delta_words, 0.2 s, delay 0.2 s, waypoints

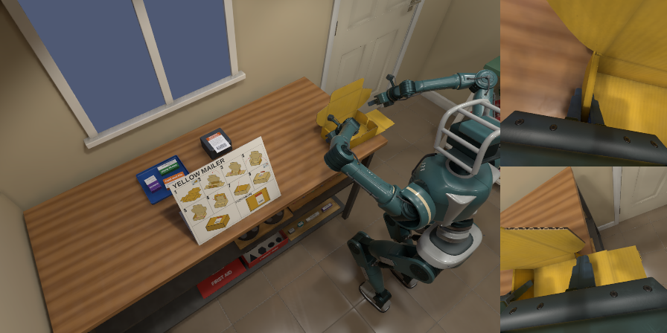R 559 1113 1245, -48 77 43, 83 23 52, 0. L 342 1207 1093, -26 87 42, 85 1 52, 9. Base. Camera 2095, -4 79 61, 100 5 0

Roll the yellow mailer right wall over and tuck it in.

R left 23 up 2 away 41 tipleft 1 L down 4 away 1 tipaway 1 close 9 B500500500
